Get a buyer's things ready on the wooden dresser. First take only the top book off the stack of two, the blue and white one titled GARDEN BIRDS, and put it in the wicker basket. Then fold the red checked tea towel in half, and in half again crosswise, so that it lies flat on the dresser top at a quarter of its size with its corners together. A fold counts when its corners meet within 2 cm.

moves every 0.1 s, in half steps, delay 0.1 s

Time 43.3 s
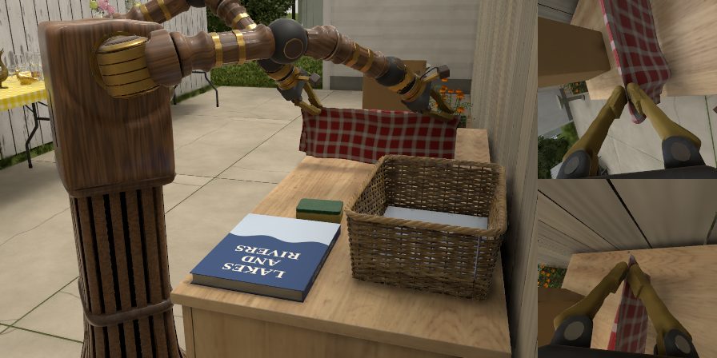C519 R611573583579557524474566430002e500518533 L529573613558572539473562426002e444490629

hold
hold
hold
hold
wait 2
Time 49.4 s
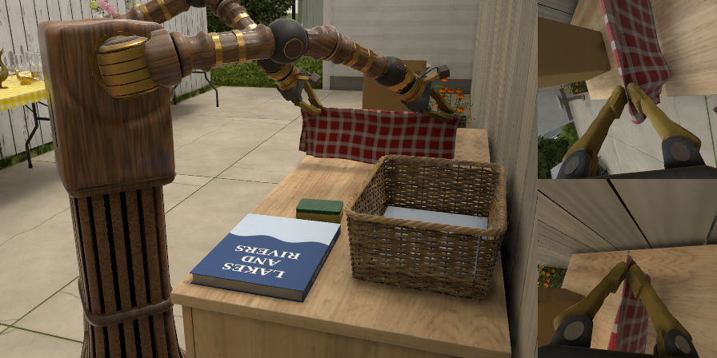C519 R611573583579557524474566430002e500518533 L529573613558572539473562426002e444490629

hold
hold
hold
hold
hold
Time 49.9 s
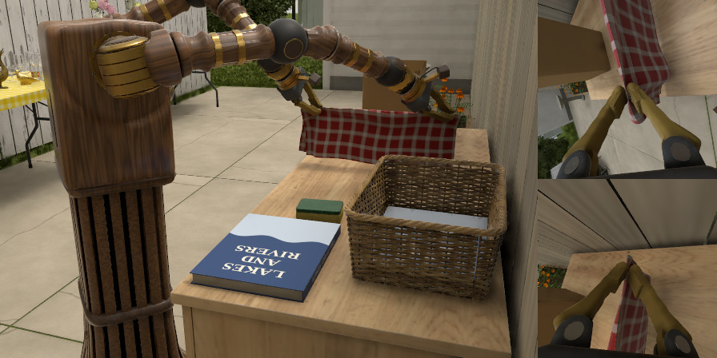C519 R611573583579557524474566430002e500518533 L529573613558572539473562426002e444490629

hold
hold
hold
hold
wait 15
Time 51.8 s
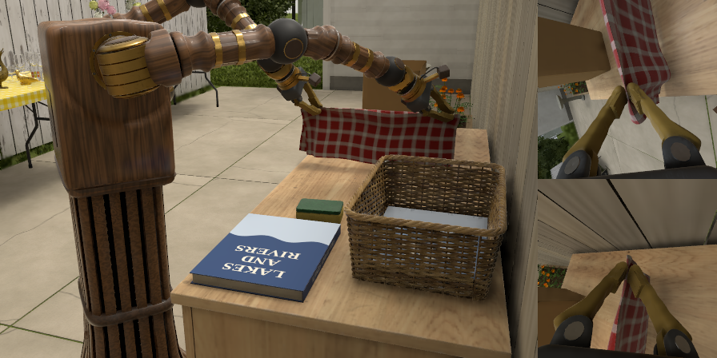C519 R611573583579557524474566430002e500518533 L529573613558572539473562426002e444490629

hold
hold
hold
hold
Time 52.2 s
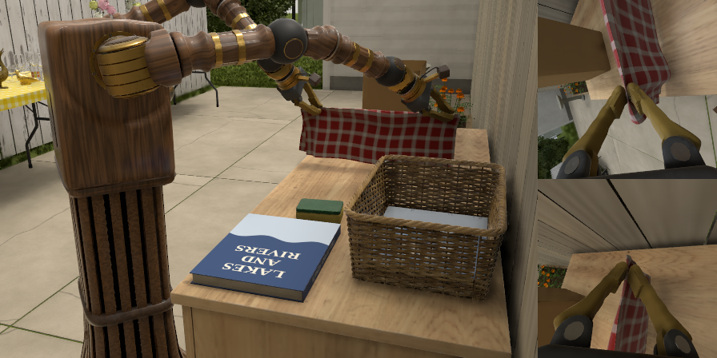C519 R611573583579557524474566430002e500518533 L529573613558572539473562426002e444490629

hold
hold
hold
hold
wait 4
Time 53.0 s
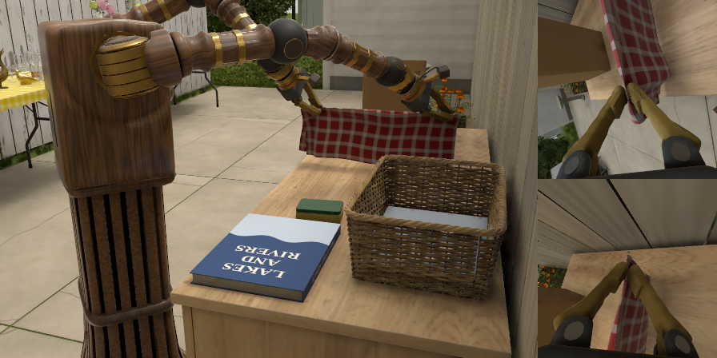C519 R611573583579557524474566430002e500518533 L529573613558572539473562426002e444490629

hold
hold
hold
hold
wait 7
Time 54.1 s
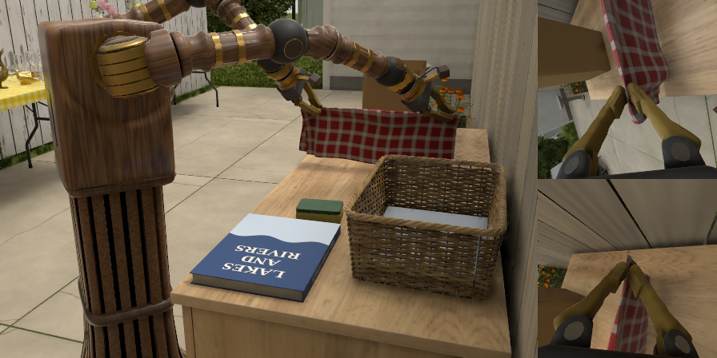C519 R611573583579557524474566430002e500518533 L529573613558572539473562426002e444490629

hold
hold
hold
hold
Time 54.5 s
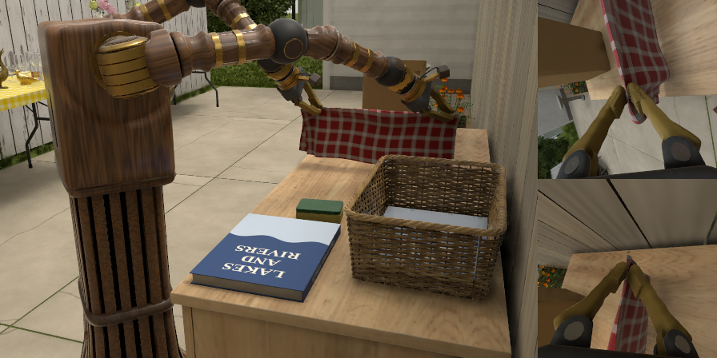C519 R611573583579557524474566430002e500518533 L529573613558572539473562426002e444490629

hold
hold
hold
hold
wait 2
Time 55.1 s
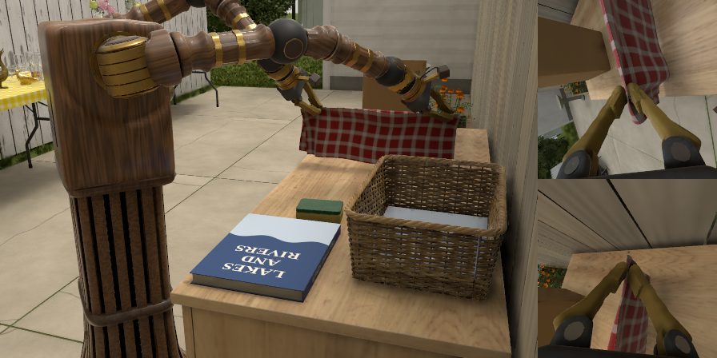C519 R611573583579557524474566430002e500518533 L529573613558572539473562426002e444490629

hold
hold
hold
hold
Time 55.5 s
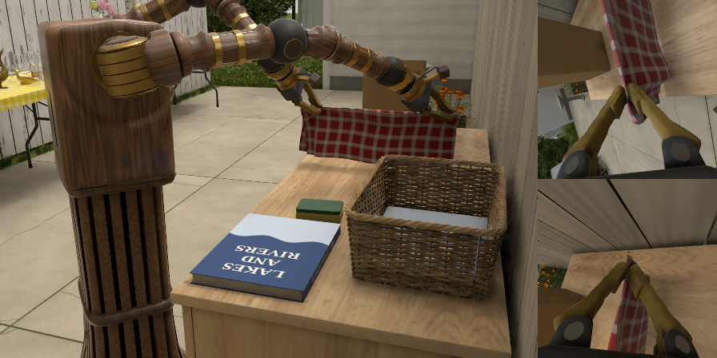C519 R611573583579557524474566430002e500518533 L529573613558572539473562426002e444490629

hold
hold
hold
hold
hold
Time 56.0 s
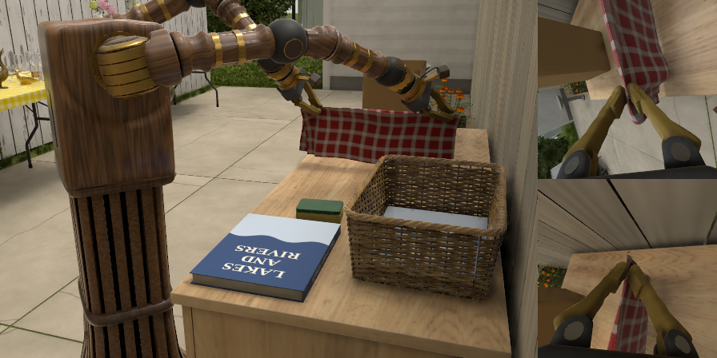C519 R611573583579557524474566430002e500518533 L529573613558572539473562426002e444490629

hold
hold
hold
hold
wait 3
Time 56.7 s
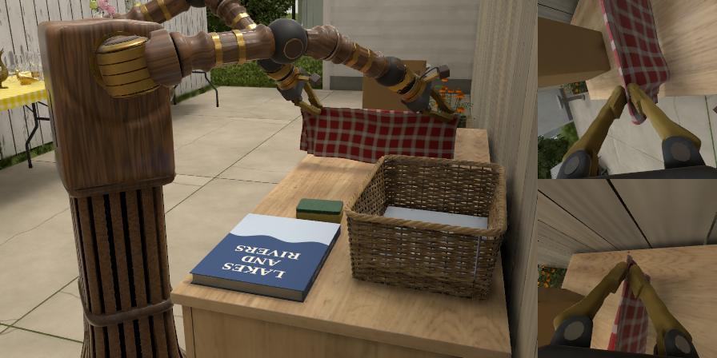C519 R611573583579557524474566430002e500518533 L529573613558572539473562426002e444490629

hold
hold
hold
hold
hold
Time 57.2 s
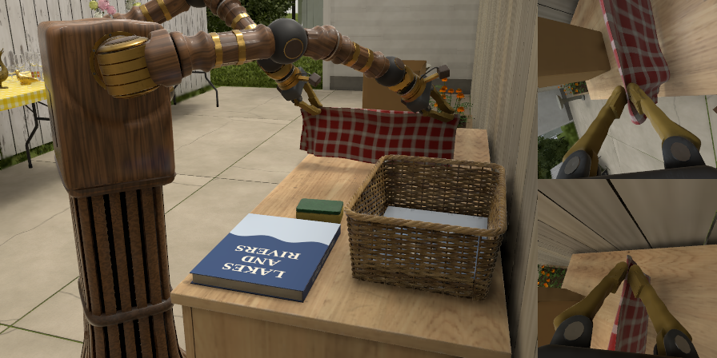C519 R611573583579557524474566430002e500518533 L529573613558572539473562426002e444490629

hold
hold
hold
hold
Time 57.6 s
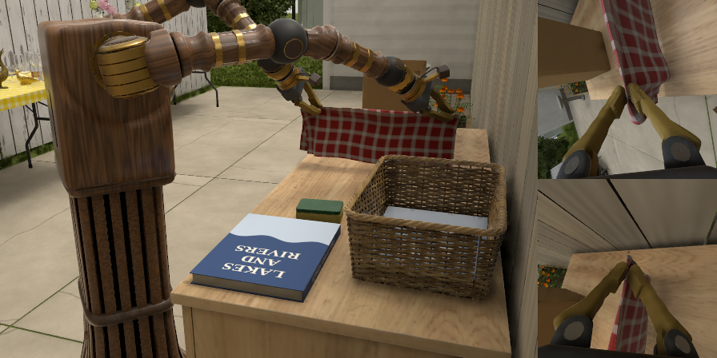C519 R611573583579557524474566430002e500518533 L529573613558572539473562426002e444490629

hold
hold
hold
hold
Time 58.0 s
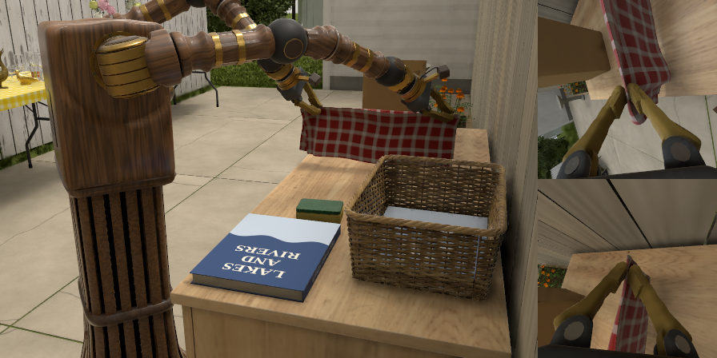C519 R611573583579557524474566430002e500518533 L529573613558572539473562426002e444490629

hold
hold
hold
hold
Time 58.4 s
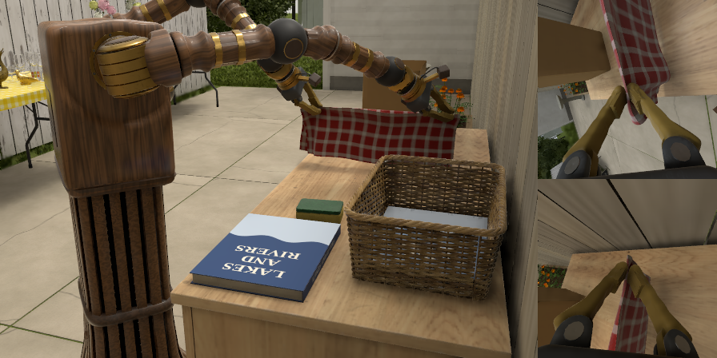C519 R611573583579557524474566430002e500518533 L529573613558572539473562426002e444490629

hold
hold
hold
hold
hold
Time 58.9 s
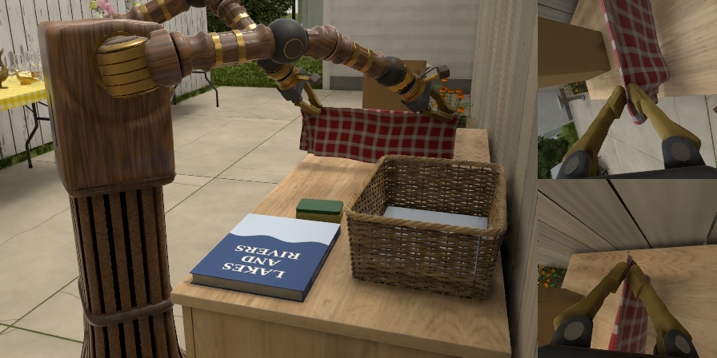C519 R611573583579557524474566430002e500518533 L529573613558572539473562426002e444490629

hold
hold
hold
R474496493 L495500498487500505500
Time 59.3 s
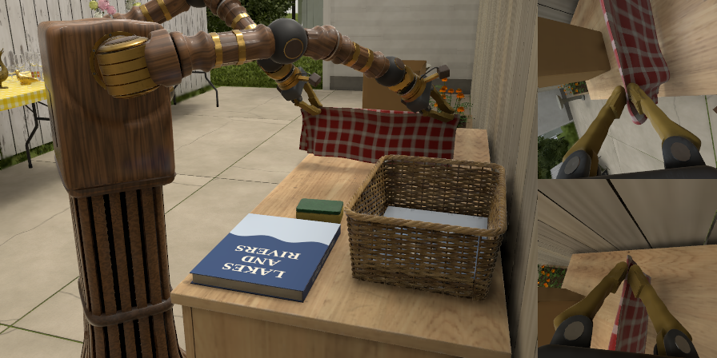C519 R611573583579557524474566430002e500518533 L529573613558572539473562426002e444490629

R473500491 L497504497474500510500
R474502489501500497500 L497504499463500515500
R473504487500500496500 L499506496461500515500
R473502487 L499504496458500514500
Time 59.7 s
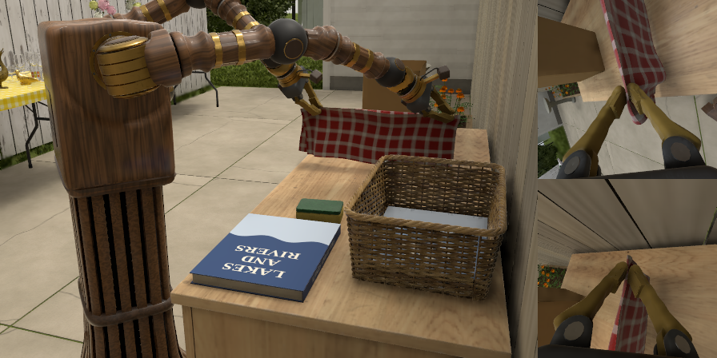C519 R611573583579557524474566430002e500518533 L529574613554579529470550419002e443492636

R473502487 L498504494458500514500
R474504489 L499502496458500514500
R475504491501500497500 L499502496462500513500
R475502491 L497500497471500509500
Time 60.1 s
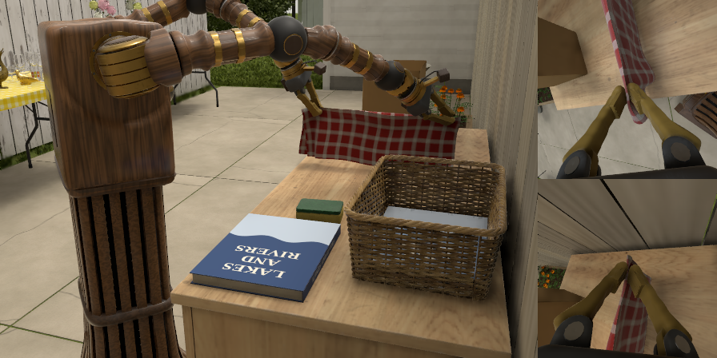C519 R611575581580556524475567430002e499517533 L529575612546588509467527410002e441497645

hold
L495498498
hold
hold
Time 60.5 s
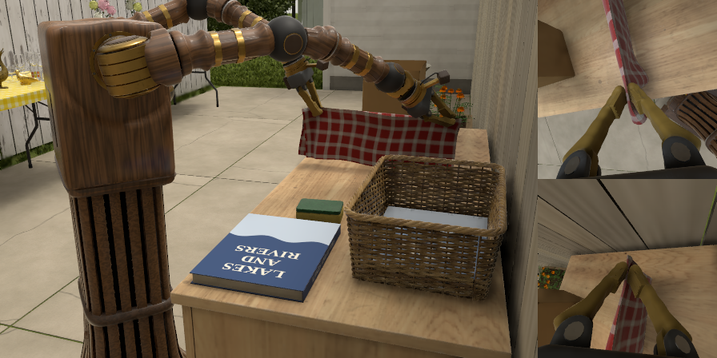C519 R611575581580555524475567430002e499517534 L529575612543590501466517407002e441499647

hold
hold
L494498496
hold
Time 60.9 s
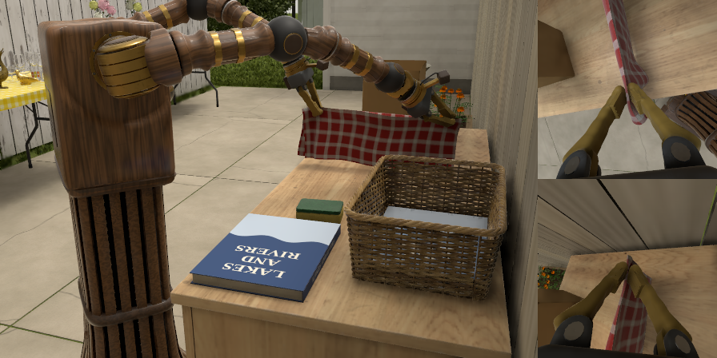C519 R611575581580555524475567430002e499517534 L529575612543590501466517407002e441499647

hold
L495496498
hold
hold
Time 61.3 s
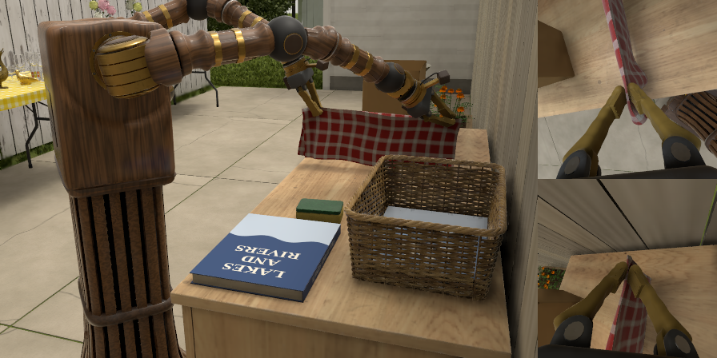C519 R611575581580555524475567430002e499517534 L529575612543590501466517407002e441499647

hold
hold
hold
hold
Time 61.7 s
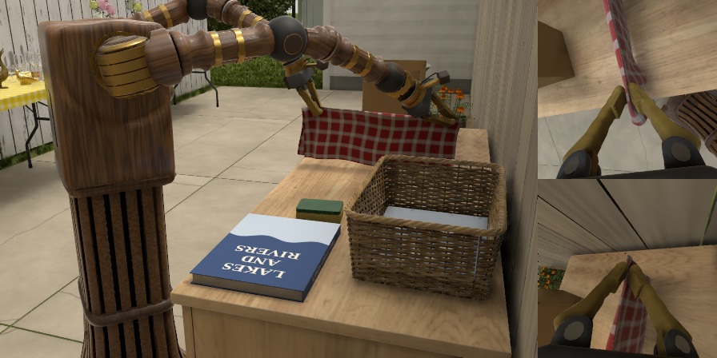C519 R611575580580555524475567430002e499517534 L529575612543590501466517407002e441499647

hold
hold
hold
hold
hold
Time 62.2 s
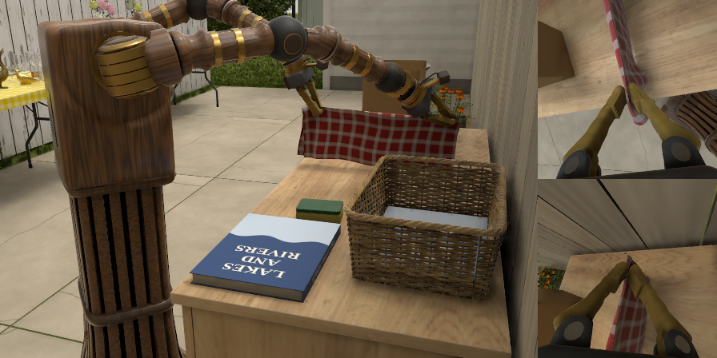C519 R611575581580555524475567430002e499517534 L529575612543590501466517407002e441499647

hold
hold
hold
hold
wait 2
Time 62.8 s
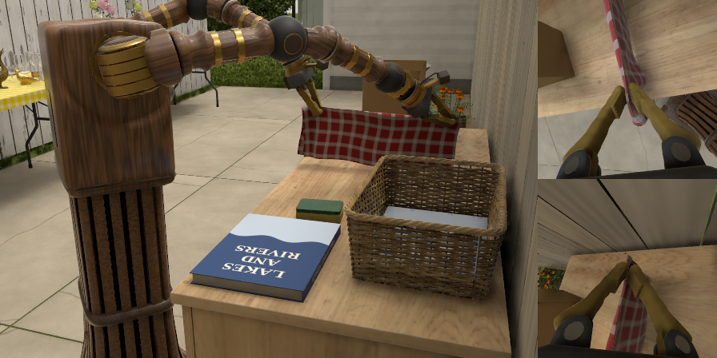C519 R611575581580555524475567430002e499517534 L529575612543590501466517407002e441499647

hold
hold
hold
hold
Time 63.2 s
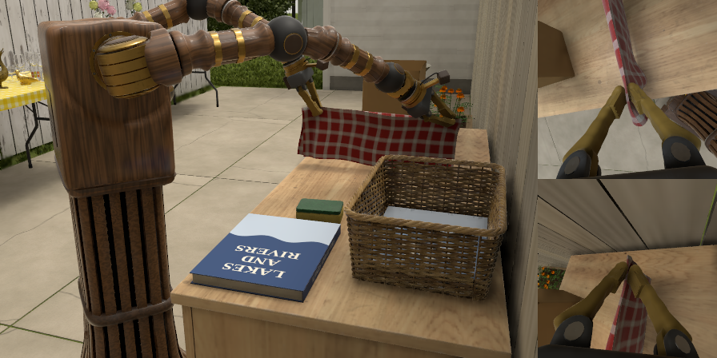C519 R611575581580555524475567430002e499517534 L529575612543590501466517407002e441499647

hold
hold
hold
hold
hold
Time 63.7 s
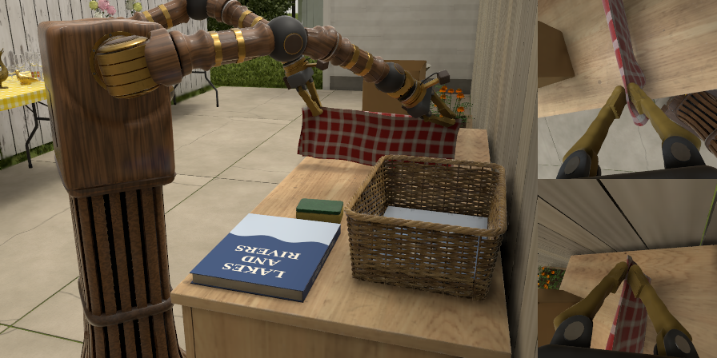C519 R611575581580555524475567430002e499517534 L529575612543590501466517407002e441499647

hold
hold
hold
hold
hold
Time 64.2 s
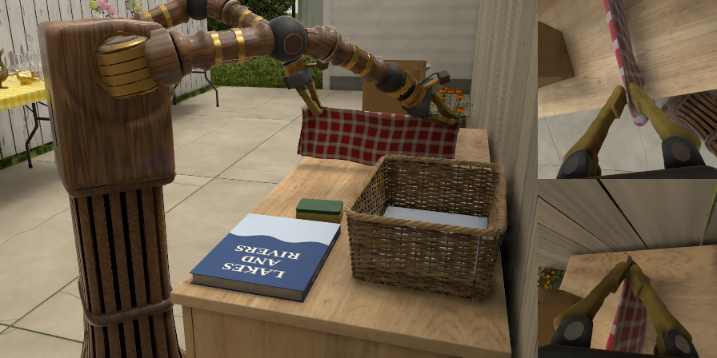C519 R611575581580555524475567430002e499517534 L529575612543590501466517407002e441499647

hold
hold
hold
hold
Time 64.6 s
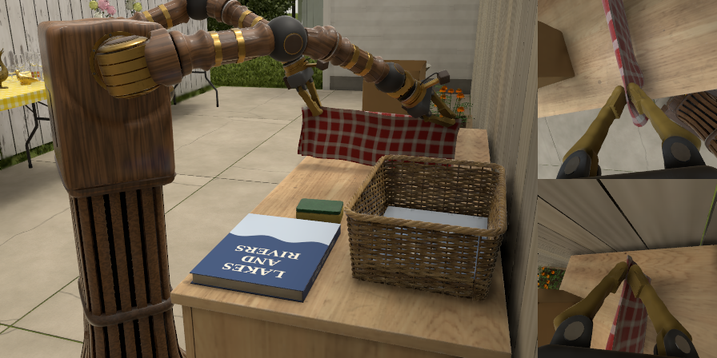C519 R611575581580555524475567430002e499517534 L529575612543590501466517407002e441499647

hold
hold
hold
hold
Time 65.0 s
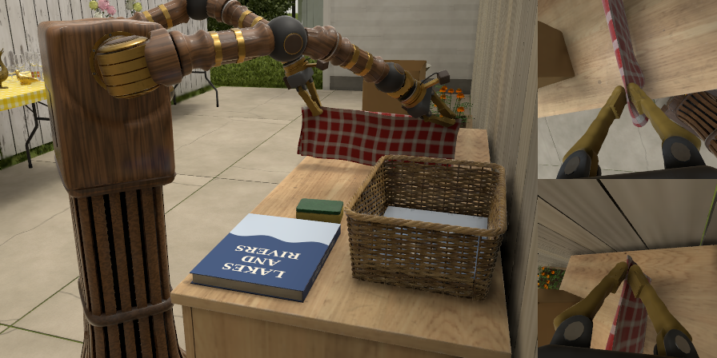C519 R611575581580555524475567430002e499517534 L529575612543590501466517407002e441499647

hold
hold
hold
hold
hold
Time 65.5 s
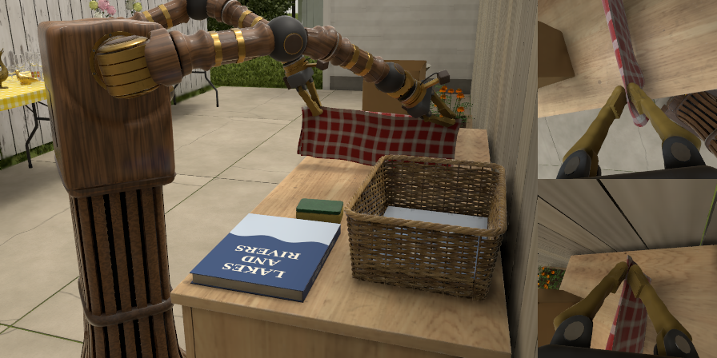C519 R611575581580555524475567430002e499517534 L529575612543590501466517407002e441499647

hold
hold
hold
hold
